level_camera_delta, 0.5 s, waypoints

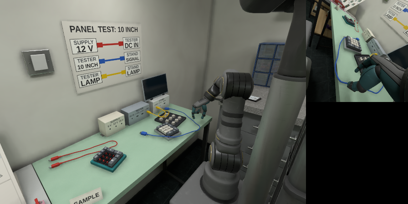R 242 427 784, 0 100 -2, -100 0 3, 19, tips 13 17 104, 13 62 106, 5 36 62. Base. Camera 481, -1 39 92, 100 2 0

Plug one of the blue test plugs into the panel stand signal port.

R471474556483564505501t500500500i500500500m500500500 B500501500
